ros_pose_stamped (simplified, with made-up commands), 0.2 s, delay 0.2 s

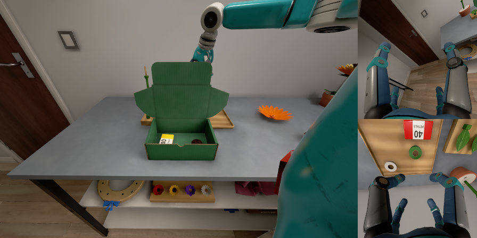R 488 -521 206, 30 -15 -94, 95 4 30, 68, tips 0 -41 123, 41 0 123, 0 41 123, -41 0 123. L 201 468 369, 93 -31 -18, -30 -95 5, 126, tips 0 73 123, 73 0 123, 0 -73 123, -73 0 123. Base. Head -44 34. Camera 139 -62 351, 60 -58 -56, -69 -72 0
right_pose: {position: {x: 0.4875, y: -0.5212, z: 0.2060}, orientation: {x: 0.692, y: 0.702, z: 0.053, w: 0.160}}
right_gripper: {position: 0.0682}
right_thumb: {thumb_x: 0.0000, thumb_y: -0.0408, thumb_z: 0.1230}
right_index: {index_x: 0.0409, index_y: 0.0000, index_z: 0.1234}
right_middle: {middle_x: 0.0000, middle_y: 0.0408, middle_z: 0.1229}
right_ring: {ring_x: -0.0407, ring_y: 0.0000, ring_z: 0.1232}
left_pose: {position: {x: 0.2009, y: 0.4683, z: 0.3690}, orientation: {x: 0.761, y: -0.101, z: 0.630, w: 0.119}}
left_gripper: {position: 0.1261}
left_thumb: {thumb_x: 0.0000, thumb_y: 0.0727, thumb_z: 0.1231}
left_index: {index_x: 0.0728, index_y: 0.0000, index_z: 0.1231}
left_middle: {middle_x: 0.0000, middle_y: -0.0728, middle_z: 0.1231}
left_ring: {ring_x: -0.0728, ring_y: 0.0000, ring_z: 0.1231}
base: {forward: 0.0000, left: 0.0000, turn_left: 0.000}
head: {pan: -0.766, tilt: 0.593}

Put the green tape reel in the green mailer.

right_pose: {position: {x: 0.4910, y: -0.5137, z: 0.1094}, orientation: {x: 0.703, y: 0.708, z: 0.022, w: 0.063}}
right_gripper: {position: 0.0685}
right_thumb: {thumb_x: 0.0000, thumb_y: -0.0410, thumb_z: 0.1230}
right_index: {index_x: 0.0412, index_y: 0.0000, index_z: 0.1234}
right_middle: {middle_x: 0.0000, middle_y: 0.0411, middle_z: 0.1229}
right_ring: {ring_x: -0.0410, ring_y: 0.0000, ring_z: 0.1232}
left_pose: {position: {x: 0.2009, y: 0.4684, z: 0.3689}, orientation: {x: 0.762, y: -0.101, z: 0.629, w: 0.119}}
head: {pan: -0.765, tilt: 0.593}
